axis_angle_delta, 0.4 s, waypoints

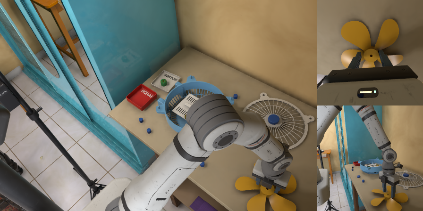R 483 -205 35, 1 0 -100, 20 -98 1, 55. Camera 20 -334 1095, 36 51 -78, 68 -72 -16

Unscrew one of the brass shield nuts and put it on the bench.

position: 1.4 3.9 6.0; rotation: 0.02 0.01 -1.00 11.4; gripper: 3.7
